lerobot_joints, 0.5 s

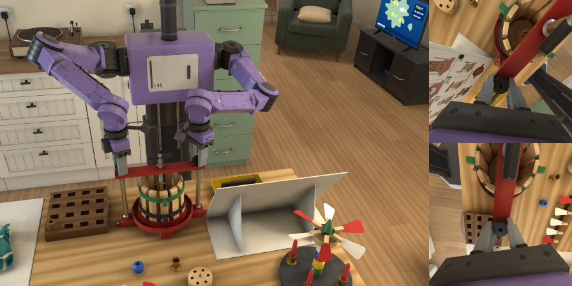R joints 129 42 46 98 -38 -86 140, 522 -232 245, 0 0 -100, 96 28 0, 30. L joints 78 14 112 82 -54 -136 -129, 526 18 244, 0 0 -100, -89 -45 0, 30. Torso joints 797. Base. Camera 1557 -207 1019, -80 22 -56, 24 97 3
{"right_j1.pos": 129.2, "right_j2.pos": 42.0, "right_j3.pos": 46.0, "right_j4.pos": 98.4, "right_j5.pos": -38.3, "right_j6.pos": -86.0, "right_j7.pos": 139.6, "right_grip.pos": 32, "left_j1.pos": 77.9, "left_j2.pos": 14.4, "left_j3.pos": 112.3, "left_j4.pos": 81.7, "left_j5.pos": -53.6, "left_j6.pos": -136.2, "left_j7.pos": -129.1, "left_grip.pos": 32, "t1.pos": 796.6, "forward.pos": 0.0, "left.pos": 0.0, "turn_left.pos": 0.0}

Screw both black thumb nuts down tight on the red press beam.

{"right_j1.pos": 129.1, "right_j2.pos": 42.2, "right_j3.pos": 46.1, "right_j4.pos": 98.6, "right_j5.pos": -38.3, "right_j6.pos": -86.0, "right_j7.pos": 139.3, "right_grip.pos": 45, "left_j1.pos": 78.0, "left_j2.pos": 14.4, "left_j3.pos": 112.3, "left_j4.pos": 81.7, "left_j5.pos": -53.7, "left_j6.pos": -136.1, "left_j7.pos": -129.0, "left_grip.pos": 45, "t1.pos": 796.5, "forward.pos": 0.0, "left.pos": 0.0, "turn_left.pos": 0.0}
